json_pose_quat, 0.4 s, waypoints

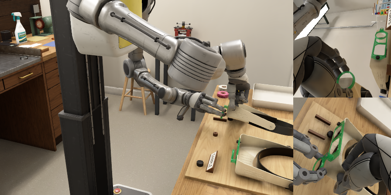R 527 19 983, 6 -33 -94, 27 91 -30, 0, tips 19 45 122, 20 58 123, 7 47 70, -11 44 62. L 480 27 959, 97 -13 -20, -3 78 -63, 30, tips 14 -24 134, 26 -70 135, 7 -70 135, -11 -47 60. Base. Camera 571 -1009 1466, -33 85 -40, 93 36 0
{"right": {"position": [0.527, 0.019, 0.983], "rotation": [0.051, 0.132, 0.977, -0.161], "gripper": 0.000, "thumb": [0.019, 0.045, 0.122], "index": [0.020, 0.058, 0.123], "middle": [0.007, 0.047, 0.070], "ring": [-0.011, 0.044, 0.062]}, "left": {"position": [0.480, 0.027, 0.959], "rotation": [0.577, -0.216, 0.745, -0.255], "gripper": 0.030, "thumb": [0.014, -0.024, 0.134], "index": [0.026, -0.070, 0.135], "middle": [0.007, -0.070, 0.135], "ring": [-0.011, -0.047, 0.060]}, "base": [0.000, 0.000, 0.000]}

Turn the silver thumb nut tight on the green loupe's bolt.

{"right": {"rotation": [0.051, 0.132, 0.977, -0.160], "thumb": [0.022, 0.071, 0.107], "index": [0.025, 0.033, 0.105], "middle": [0.007, 0.048, 0.068], "ring": [-0.012, 0.047, 0.060]}, "left": {"position": [0.480, 0.030, 0.956], "rotation": [0.594, -0.171, 0.758, -0.208], "gripper": 0.014, "thumb": [0.009, -0.050, 0.127], "index": [0.023, -0.052, 0.129], "middle": [0.007, -0.062, 0.133], "ring": [-0.011, -0.047, 0.059]}, "base": [0.001, -0.001, 0.000]}
